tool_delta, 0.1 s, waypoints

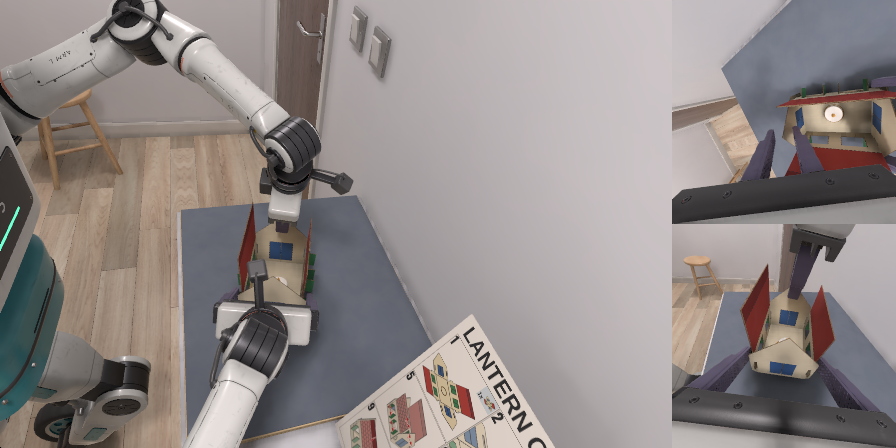R -37 598 449, 0 63 77, 100 0 0, 121. L -33 537 599, -5 90 42, -3 42 -91, 33. Camera 679, 9 67 74, 99 -13 0

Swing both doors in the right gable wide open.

R496499502500499500494 L500499501500500500500
